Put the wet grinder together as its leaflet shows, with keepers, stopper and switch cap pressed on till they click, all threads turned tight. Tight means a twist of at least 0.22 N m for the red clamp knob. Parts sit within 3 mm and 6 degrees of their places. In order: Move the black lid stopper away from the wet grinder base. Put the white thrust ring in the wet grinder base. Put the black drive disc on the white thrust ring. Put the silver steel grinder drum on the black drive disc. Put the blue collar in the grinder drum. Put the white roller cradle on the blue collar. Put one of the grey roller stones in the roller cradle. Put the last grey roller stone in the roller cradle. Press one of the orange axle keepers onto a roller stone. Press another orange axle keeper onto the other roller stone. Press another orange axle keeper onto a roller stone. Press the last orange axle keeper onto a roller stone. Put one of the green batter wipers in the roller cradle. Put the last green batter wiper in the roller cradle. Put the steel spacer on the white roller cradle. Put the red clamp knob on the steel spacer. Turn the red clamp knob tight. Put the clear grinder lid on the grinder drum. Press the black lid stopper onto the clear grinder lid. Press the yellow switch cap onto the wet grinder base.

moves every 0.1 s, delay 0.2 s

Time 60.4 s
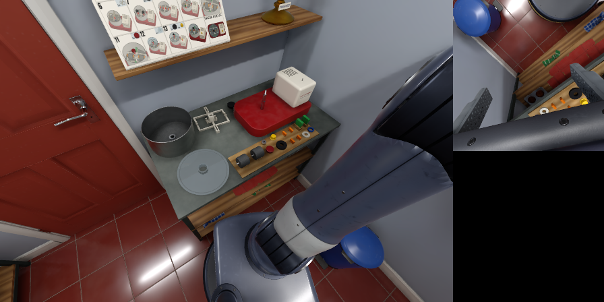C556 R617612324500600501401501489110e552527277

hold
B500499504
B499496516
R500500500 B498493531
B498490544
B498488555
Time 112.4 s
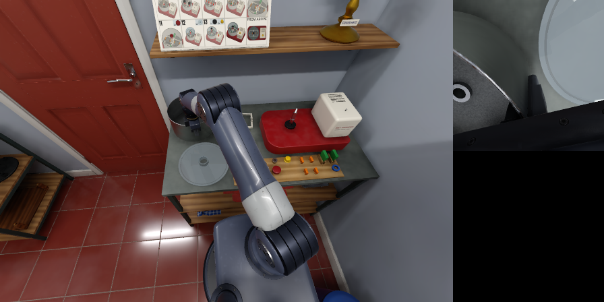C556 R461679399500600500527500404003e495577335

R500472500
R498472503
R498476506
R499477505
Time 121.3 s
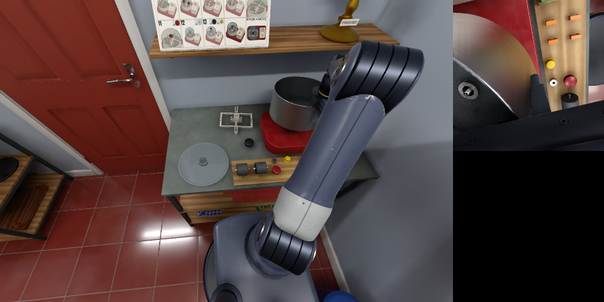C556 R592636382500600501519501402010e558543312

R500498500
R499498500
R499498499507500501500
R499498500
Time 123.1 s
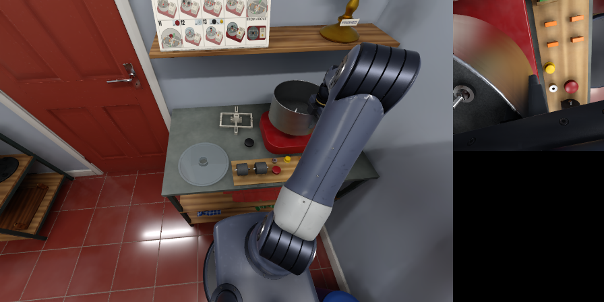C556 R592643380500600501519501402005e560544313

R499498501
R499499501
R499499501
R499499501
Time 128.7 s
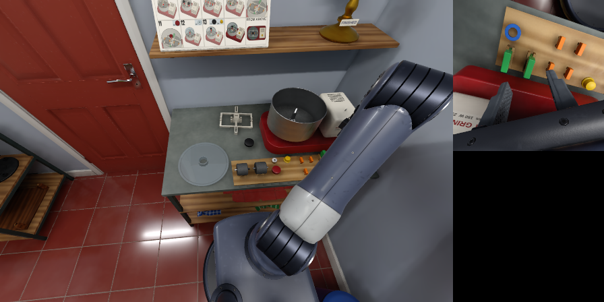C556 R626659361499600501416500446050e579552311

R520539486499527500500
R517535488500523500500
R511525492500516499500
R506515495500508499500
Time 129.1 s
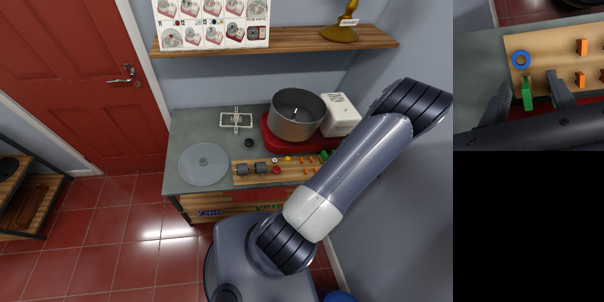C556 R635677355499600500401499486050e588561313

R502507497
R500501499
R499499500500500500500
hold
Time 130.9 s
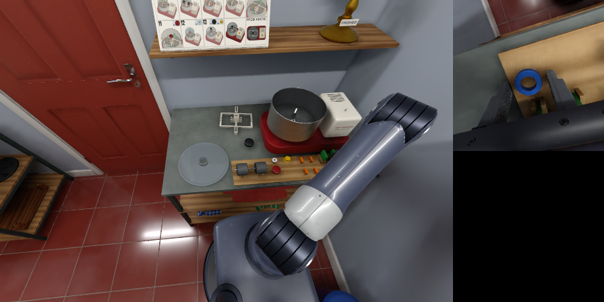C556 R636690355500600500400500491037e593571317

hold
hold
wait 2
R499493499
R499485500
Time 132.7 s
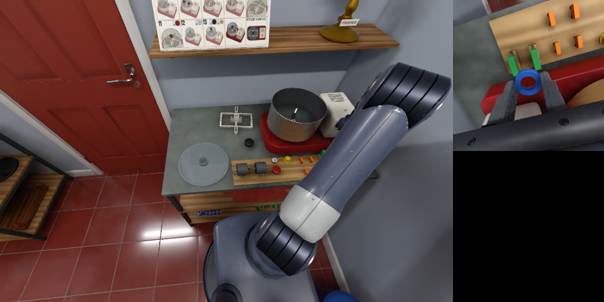C556 R623649369500600500400500491034e576551312

R474464525
R473465527
R476473524
R480482519
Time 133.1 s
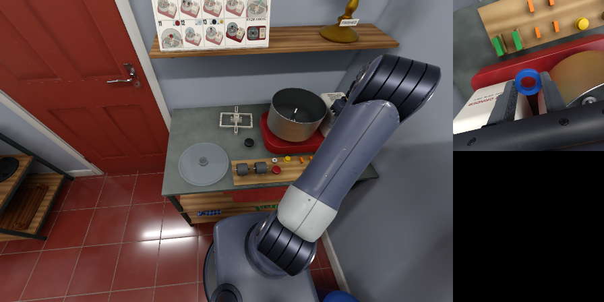C556 R613635379500600500400500491034e569548314

R485490514
R487495512
R481497518
R473498526
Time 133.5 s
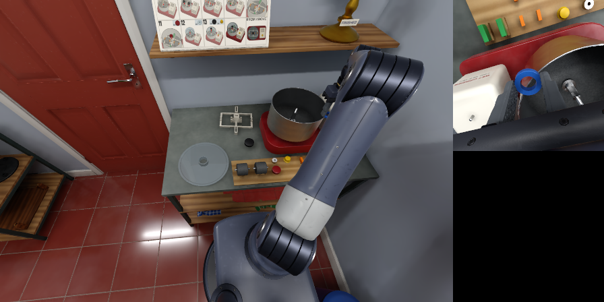C556 R606630386499600499400499491034e566548317

R472501529
R475505528
R480506523
R483507518501501500500
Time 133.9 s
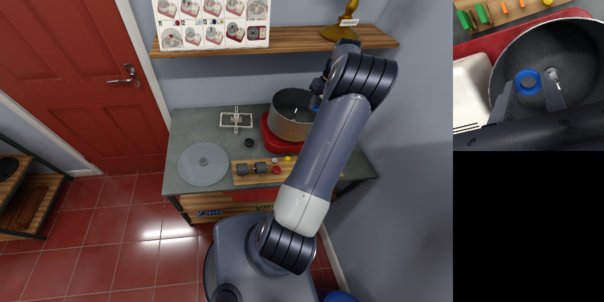C556 R595630399500600499400499491034e562553324

R482511520
R481517523
R485523516
R493525507
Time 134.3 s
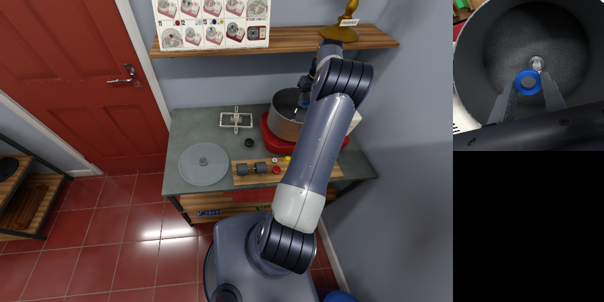C556 R587636408500600500400499492034e559559331

R498521501
R500516499
R500509499
hold
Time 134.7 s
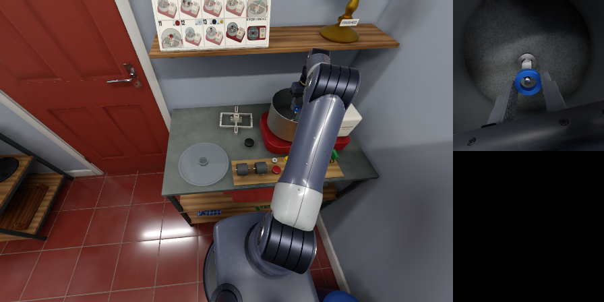C556 R585645410499600500400499492034e559563334

hold
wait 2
R500499498
R501499497
hold
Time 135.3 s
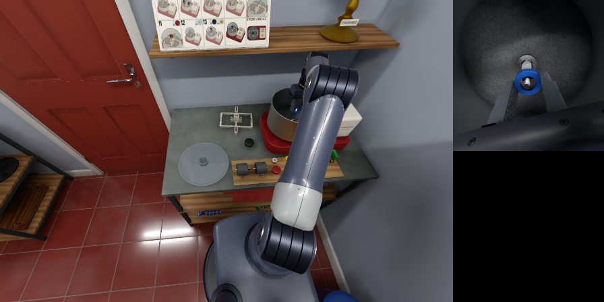C556 R585646410499600500400499492034e559563334

hold
hold
R500505499
R500513500501500500500
R500519500
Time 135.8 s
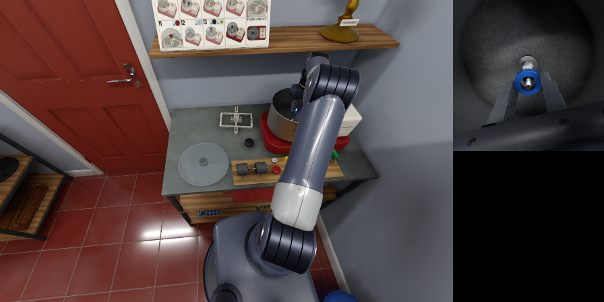C556 R585648410500600500400500492034e559563334

R500522499
R500520498
R500515499
R500508499
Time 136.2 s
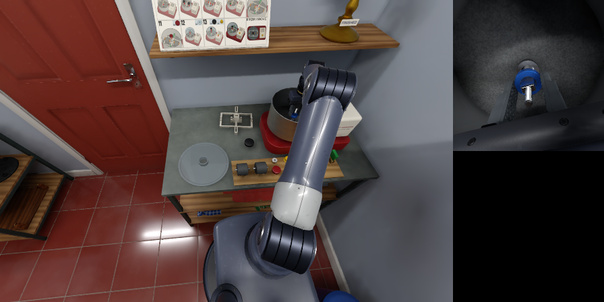C556 R585656410499600501400499492034e560566336

hold
hold
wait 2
R499500498501500500500
R499501498
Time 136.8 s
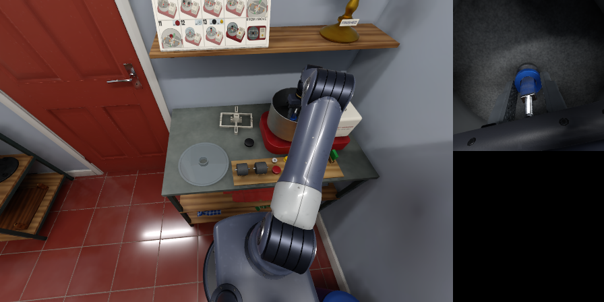C556 R585659410499600501400500492034e560567336

R500502499
R500503499
R500504499
R500504499
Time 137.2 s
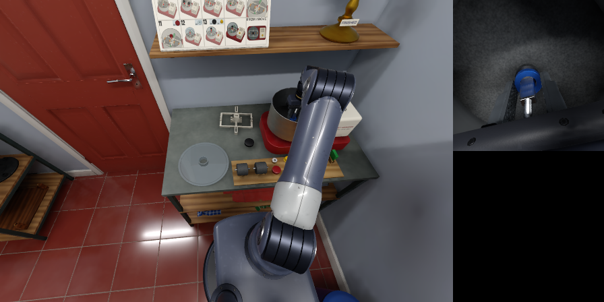C556 R585660410499600502400500492034e560567336

R500503499
R500503499
R500503499
R499502499
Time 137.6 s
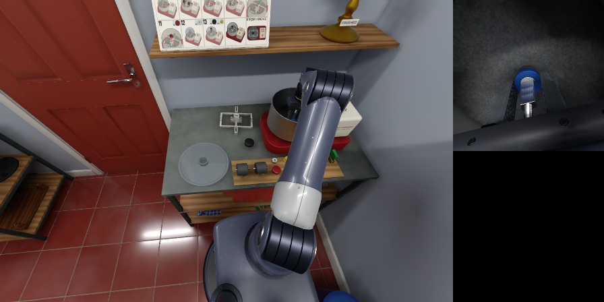C556 R585662410499600502400500492034e560568337

hold
hold
R500499499
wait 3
R500499499500500500510
hold
hold
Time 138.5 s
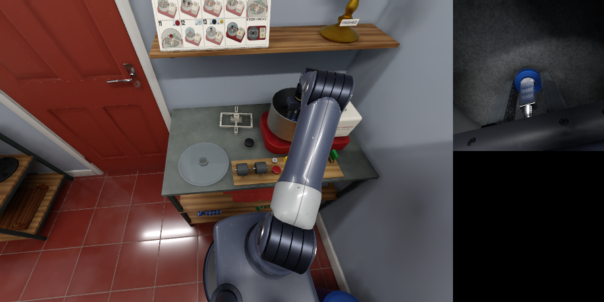C556 R585662410499600502400500492034e560568337

hold
R500497499
R500493499
R499486499
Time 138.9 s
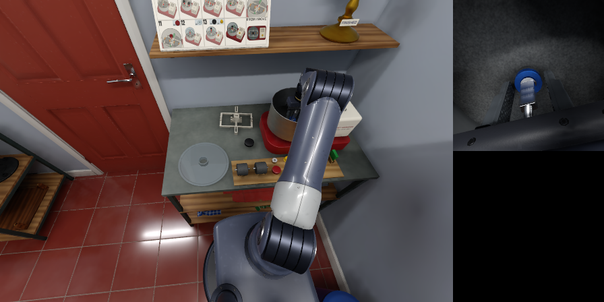C556 R585662410499600501400500492044e560568337

R499478499
R500473499
R500471499
R500471499
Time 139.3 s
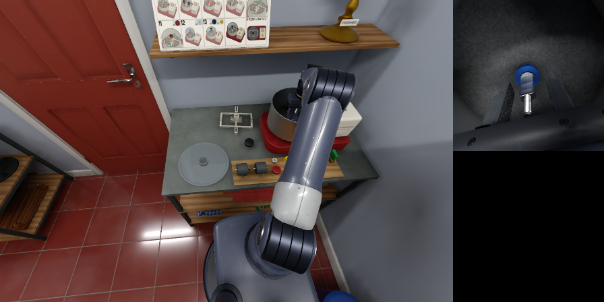C556 R585655410499600501400500492044e559564335

R500471499
R498471498
R492470496
R485470493501500500506
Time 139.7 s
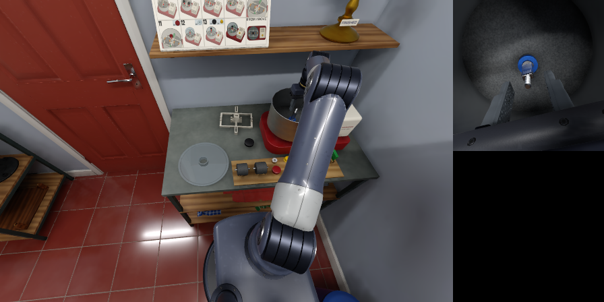C556 R585642410499600502400500492044e558560332

R479476489
R477482488501501500500
R481488491501501500500
R482492491501501500500
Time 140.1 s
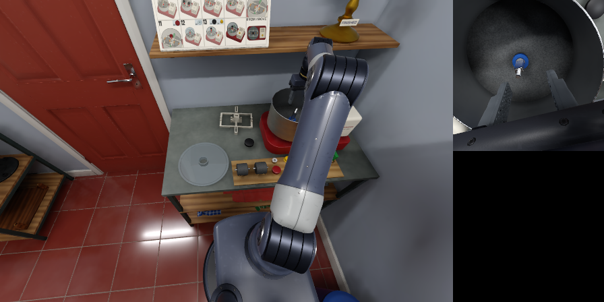C556 R577631407500600503400500492050e553552326

R475493487501501500500
R466494483502501500500
R460498479503501500500
R461502479502501500500
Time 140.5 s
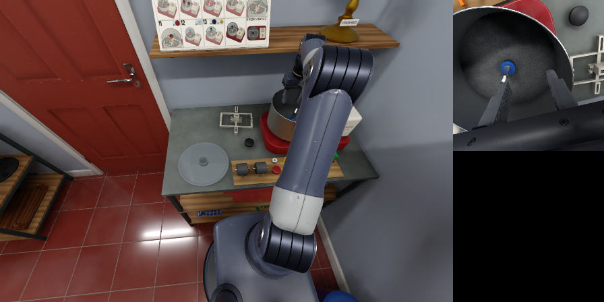C556 R567628402500600505400500494050e547545319

R469504483501501500500
R477505488501501500500
R482505491
R481508494501501500500
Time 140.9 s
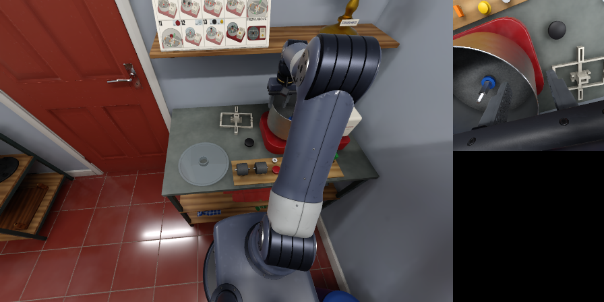C556 R552629394501600508400501495050e541539312

R472516500502501500500
R467523508503502501500
R466529518503502501500
R471530527503502500500
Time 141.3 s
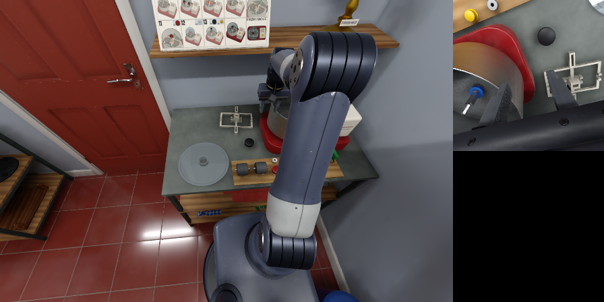C556 R541634394501599510400501497050e536540313

R476529533503502500500
R481527533
R486521527502501500500
R490518524502501500500
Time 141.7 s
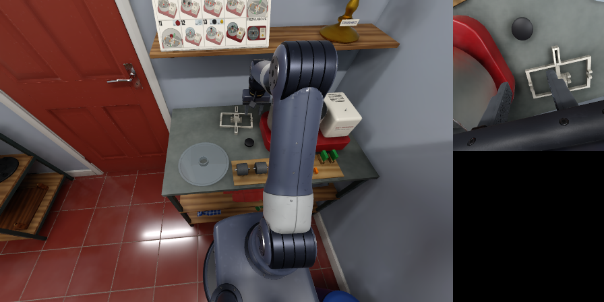C556 R529648406501599514400501500050e532550326

R490518526503501501500
R488522531503501501500
R485525535503501500500
R485527536502501500500
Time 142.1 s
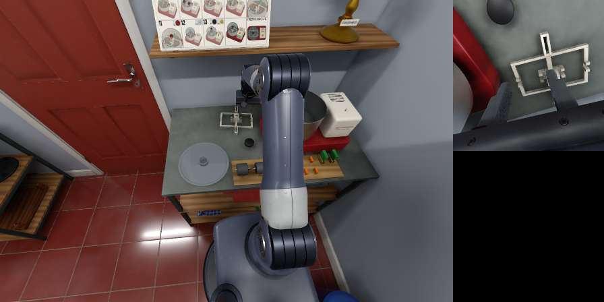C556 R524657418501599516400500502050e529561336

R486526534502501500500
R489523528503501500500
R493515518
R497508510
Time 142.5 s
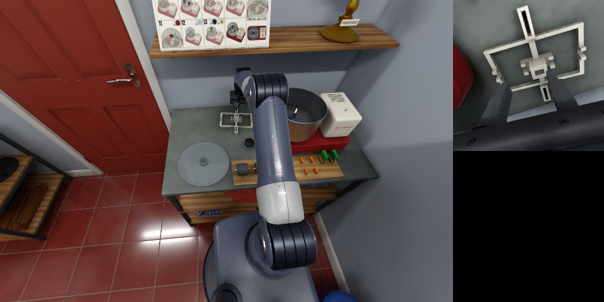C556 R517668433501598519400501503050e525579346

R499503504
hold
hold
hold
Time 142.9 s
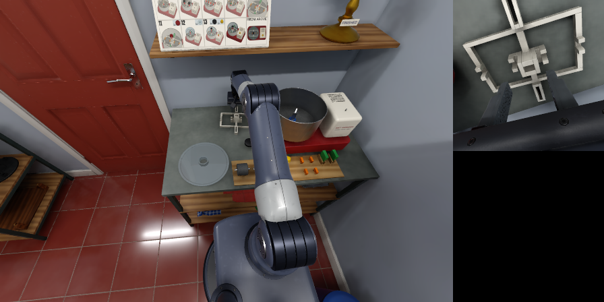C556 R515672438501598520400500503050e524584348

hold
hold
R501499500
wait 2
R501504499500501500500
R501509499
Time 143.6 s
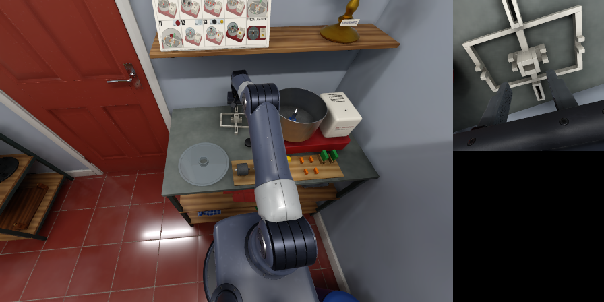C556 R516672438501598520400500503050e524584348

R500517500
R499522501500500501500
R499523501
R500520500
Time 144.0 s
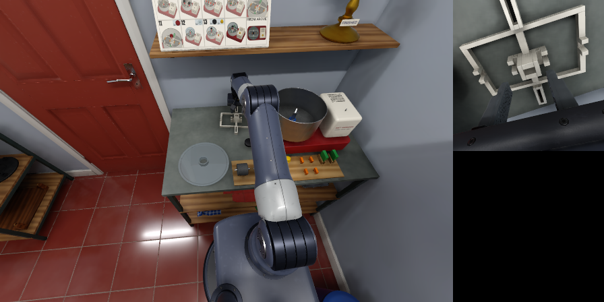C556 R515679438501598520400500504050e524588349

R501515499
R501509499
R501504500
hold
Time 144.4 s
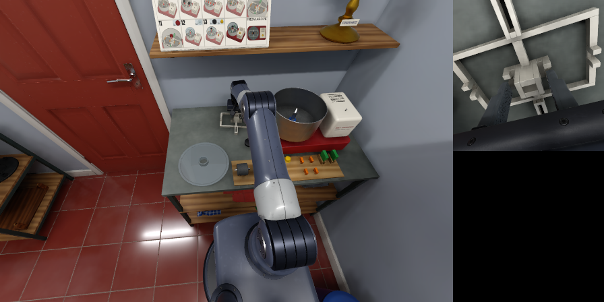C556 R515686438501598520400500504050e524593351

R500499499
R500499499500501500470
hold
hold
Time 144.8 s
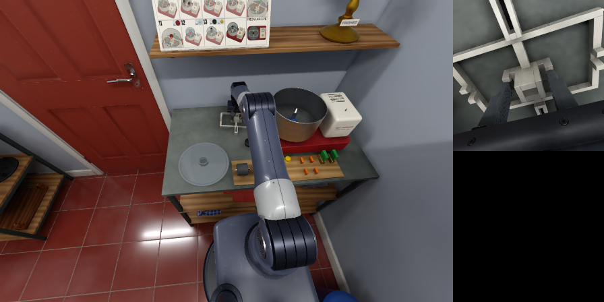C556 R515687439501598520400500505050e524593351

hold
hold
hold
hold
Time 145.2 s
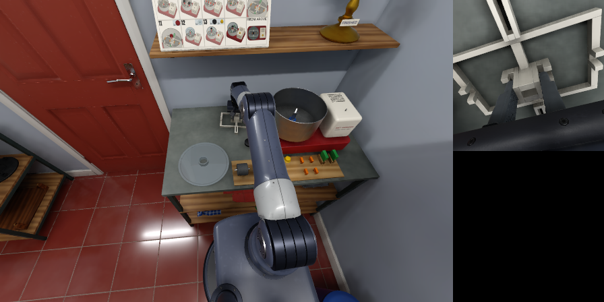C556 R515687439501598520400500505032e524594351

hold
R501493499
R501486498
R501477494
R500470488500499500500
R500466481
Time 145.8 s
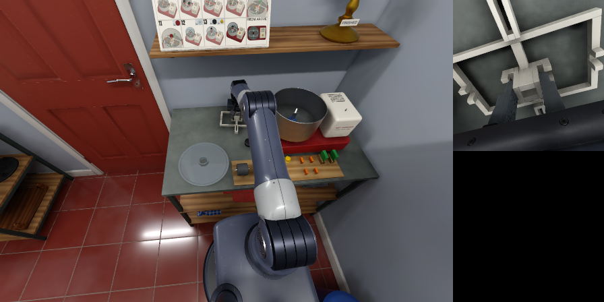C556 R516682437501598520400500505032e524589349

R501464477500499500500
R502463473500499500500
R501462471500499500500
R501463471
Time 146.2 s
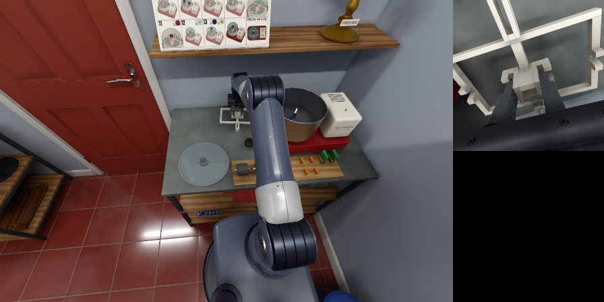C556 R516667428500598521400500504032e525571342

R501466472499499500500
R501473477
R501477481500499500500
R503472479500499500500
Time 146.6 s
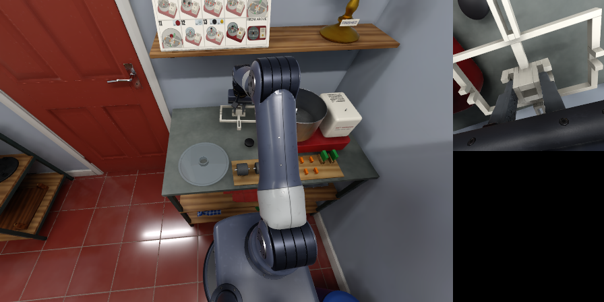C556 R516653417500598520400500502032e526556331

R505464474
R510458472500499500500
R515456473500498500500
R522455479499498500500
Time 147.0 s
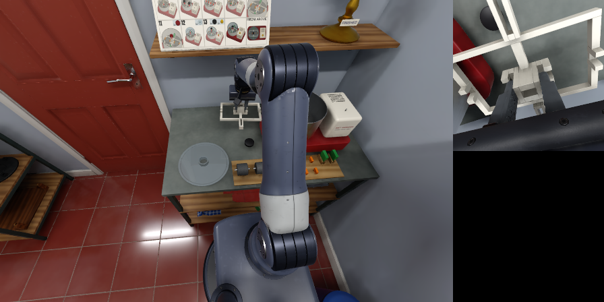C556 R519636405500598521400500500032e528544319

R528456485
R532461493500499500500
R532469500500498500500
R526479503
